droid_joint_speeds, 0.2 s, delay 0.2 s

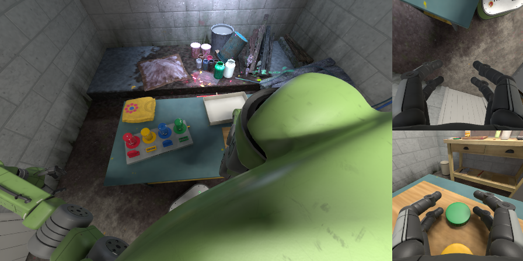R joints 57 5 43 15 -1 -140 -87, 75 -543 45, -94 3 -34, 3 100 0, 61, tips 19 -38 147, 18 39 147, -18 40 147, -18 -39 147. L joints 26 8 59 40 52 -136 11, 531 410 158, 1 -1 -100, -97 24 -1, 57, tips 19 36 147, 18 -37 147, -18 -37 147, -18 36 147. Torso joints 788. Base. Head -37 60. Camera 86 -41 797, 39 -30 -87, -60 -80 0

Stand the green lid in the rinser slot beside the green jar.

[0.00, 0.01, -0.01, 0.00, 0.00, 0.00, 0.00, 0.65, 0.000, 0.014, -0.005, 0.000, -0.029, -0.005, 0.000, -0.024, -0.005, 0.000, 0.025, -0.005, 0.00, 0.00, 0.00, 0.00, 0.00, 0.00, 0.00, 0.55, 0.000, 0.000, 0.000, 0.000, 0.000, 0.000, 0.000, 0.000, 0.000, 0.000, 0.000, 0.000, 0.000, 0.000, 0.000, 0.00, 0.00, 0.00]
